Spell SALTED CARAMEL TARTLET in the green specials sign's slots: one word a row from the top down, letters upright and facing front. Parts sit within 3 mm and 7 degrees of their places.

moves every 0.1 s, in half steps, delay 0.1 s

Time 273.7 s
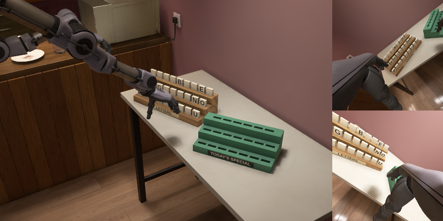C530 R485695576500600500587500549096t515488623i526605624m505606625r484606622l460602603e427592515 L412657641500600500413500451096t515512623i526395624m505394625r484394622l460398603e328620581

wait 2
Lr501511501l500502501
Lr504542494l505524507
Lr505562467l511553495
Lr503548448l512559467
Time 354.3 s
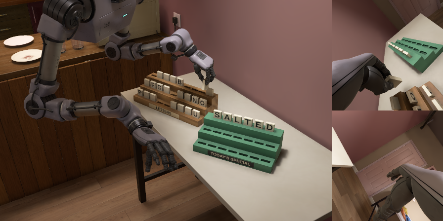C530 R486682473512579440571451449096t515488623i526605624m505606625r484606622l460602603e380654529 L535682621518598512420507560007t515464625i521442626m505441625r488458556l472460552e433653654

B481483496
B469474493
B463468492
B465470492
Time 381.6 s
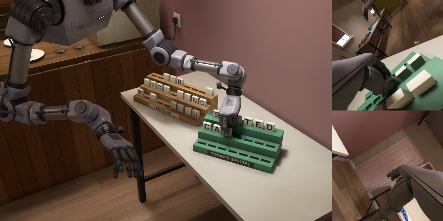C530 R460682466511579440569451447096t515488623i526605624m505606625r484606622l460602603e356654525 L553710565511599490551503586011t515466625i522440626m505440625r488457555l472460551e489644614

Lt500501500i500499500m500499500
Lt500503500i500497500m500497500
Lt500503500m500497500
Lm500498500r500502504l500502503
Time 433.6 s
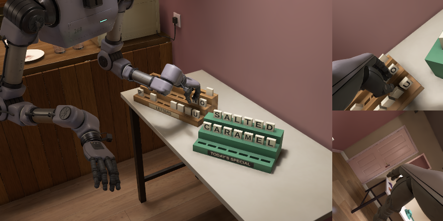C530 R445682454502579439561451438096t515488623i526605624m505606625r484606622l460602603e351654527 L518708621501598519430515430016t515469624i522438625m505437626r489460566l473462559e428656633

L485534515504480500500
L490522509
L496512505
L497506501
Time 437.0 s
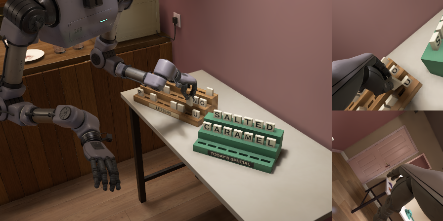C530 R446682454502579439561451438096t515488623i526605624m505606625r484606622l460602603e351654527 L516696614509598515411515457008t515465624i521442626m505442625r488459557l473461552e417652633

L504474441500592489500
L505488437503596488500r500498499l500499499
L506498435506598487500
L506502435509598484500
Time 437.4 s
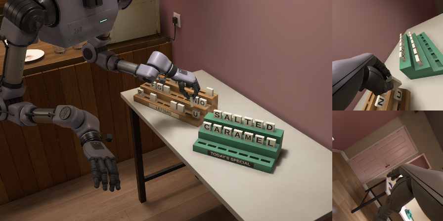C530 R445682454502579439561451438096t515488623i526605624m505606625r484606622l460602603e351654527 L518692602524597507405522521008t515465624i521442626m505442625r488457556l472460551e411648639

L506502435512596483500
L507502433516594483500
L509502432520594483500
L508504431527594483500
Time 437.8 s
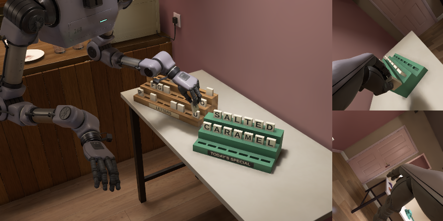C530 R445682454502579439561451438096t515488623i526605624m505606625r484606622l460602603e351654527 L520692588537593498441525577008t515465624i521442626m505442625r488457555l472460551e418650645

L508506431530594485500
L508518430535592489500
L508534431538588492500
L509552432540584498500
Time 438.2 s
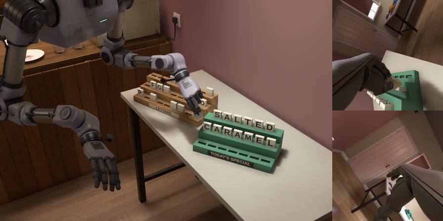C530 R446682454502579439561451438096t515488623i526605624m505606625r484606622l460602603e352654528 L522696574544590495501505600008t515465624i521442626m505442625r488457555l472460551e433656640

L509562439542576503500
L508562451535560509500
L505556463528546510500
L502546479520528509500
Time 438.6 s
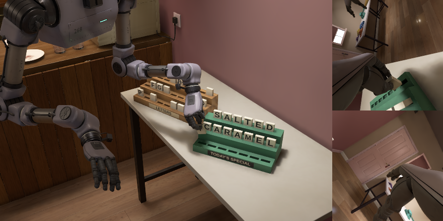C530 R446682454502579439561451438096t515488623i526605624m505606625r484606622l460602603e352654528 L523708564540592499545482587008t515465624i521442626m505442625r488457555l472460551e447660621

L501534487511514505500
L500522496
L501512498
hold
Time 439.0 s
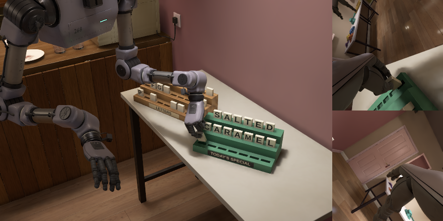C530 R445682454502579439561451438096t515488623i526605624m505606625r484606622l460602603e351654528 L523713562538593501551479583008t515465624i521442626m505442625r488457555l472460551e450660617

hold
hold
hold
L500508500
L499516502499500502500
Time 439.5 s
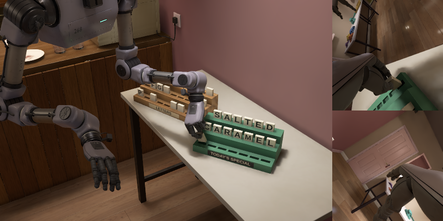C530 R446682454502579439561451438096t515488623i526605624m505606625r484606622l460602603e351654527 L523714562538593501551479584008t515465624i521442626m505442625r488457555l472460551e450660617

L497514501
L494506499
L494504498498498504500
L497504501497498507500
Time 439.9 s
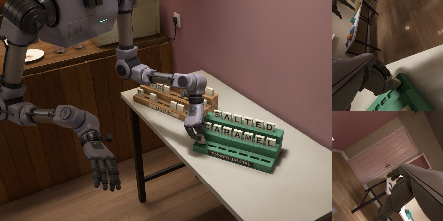C530 R445682454502579439561451438096t515488623i526605624m505606625r484606622l460602603e351654527 L522716562536593500551480584008t515465624i521442626m505442625r488457555l472460551e450660617

L508506506492498518500
L518510510490496528500
L525512508488496532500
L521512507490496533500
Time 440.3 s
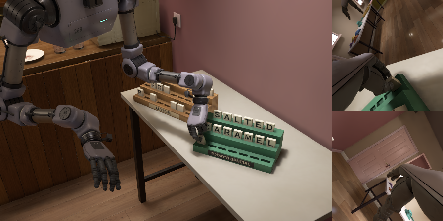C530 R446682454502579439561451438096t515488623i526605624m505606625r484606622l460602603e351654527 L525718563520598495551494586008t514465624i521442626m505442625r488457555l472460551e461660623

L511508505493498521500
hold
hold
hold
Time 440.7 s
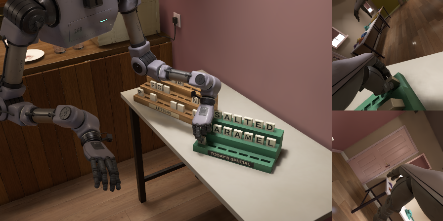C530 R445682454502579439561451438096t515488623i526605624m505606625r484606622l460602603e351654527 L526719564511599493550501586008t515465624i521442626m505442625r488457555l472460551e466659625

Lt501493498m500503499
Lt500498499i500501499m500501499
L501498498t500501500i500499500m500499500
hold
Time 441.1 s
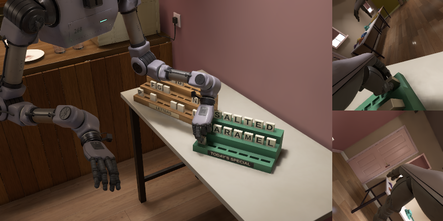C530 R445682454502579439561451438096t515488623i526605624m505606625r484606622l460602603e351654527 L526719564511599493550501586010t514466624i521441625m505441625r488457555l472460551e466659624

Li500499500m500499500
Lt500501500i500499500m500499500
Lt500503500i500497500m500497500
Lt500503500
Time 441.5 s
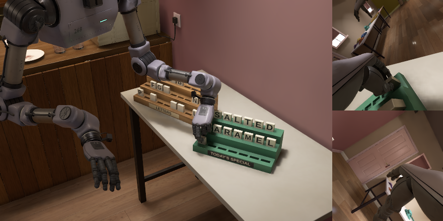C530 R445682454502579439561451438096t515488623i526605624m505606625r484606622l460602603e351654527 L526719563511599493550501586013t514467625i522439626m505439625r488457555l472460551e466659624

Li500497500r500501502l500501502
Li500499500r500501505l500501504
L499498502t501500500r500501505l501502505
L498488504500496500500r500501505l500501505
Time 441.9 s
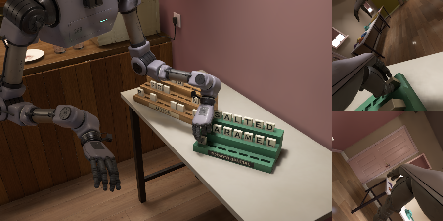C530 R446682454502579439561451438096t515488623i526605624m505606625r484606622l460602603e351654527 L526718563511599492550501586017t515469625i522437626m505438626r488458560l473461555e466659624

L497476512501492503500r500501505l500501504
L495456526502480505500r500501504
L490442544503466508500r500501503
L484430567504448511500l500500501
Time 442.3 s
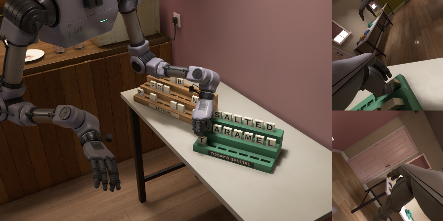C530 R446682454502579439561451438096t515488623i526605624m505606625r484606622l460602603e351654527 L525710568509599495538501593017t515469625i522437626m505438626r489459565l473462559e464659633

L478426586505434513500
L476428603507422514500
L475438609510414513500
L473456615512408512500
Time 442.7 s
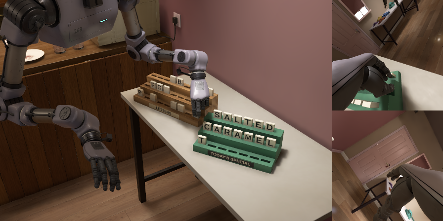C530 R446682454502579439561451438096t515488623i526605624m505606625r484606622l460602603e351654527 L520696588501600503487497599017t515469625i522437626m505438626r489460566l473462559e457650662

L471474618516406509500
L472490616519406506500
L473498615520408504500
L471502618523406501500
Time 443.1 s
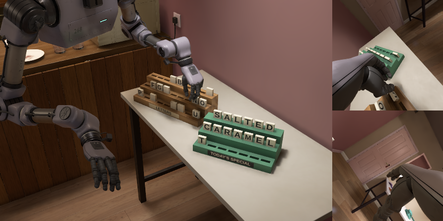C530 R445682454502579439561451438096t515488623i526605624m505606625r484606622l460602603e351654527 L514693612489599512429484569017t515469625i522437626m505438626r489460566l473462559e448633684

L473500619527408498500
L471502623531406498500
L474502622534410497500
L474502622537410494500
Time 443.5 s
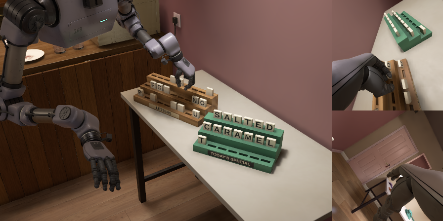C530 R445682454502579439561451438096t515488623i526605624m505606625r484606622l460602603e351654527 L508693636479596521403477509017t515469625i522437626m505438626r489460566l473462559e442624691

L474502622539412491500
L474502617540416489500
L474502617541418489500
L479510595537430490500
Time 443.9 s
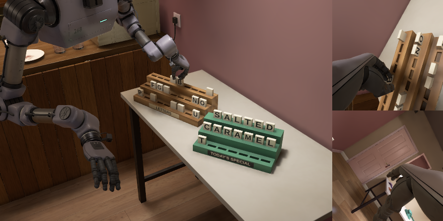C530 R445682454502579439561451438096t515488623i526605624m505606625r484606622l460602603e351654527 L502693660470591530415489448017t515469625i522437626m505438626r489460566l473462559e441623691

L485518576533444490500
L487524551525462493500
L491522535517476496500
L495516522
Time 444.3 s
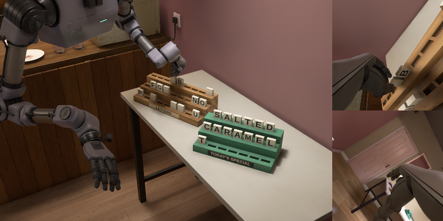C530 R445682454502579439561451438096t515488623i526605624m505606625r484606622l460602603e351654527 L499697672465587535435504424017t515469625i522437626m505438626r489460566l473462559e441628687

L497508512503496499500
L499504506
hold
L500500500
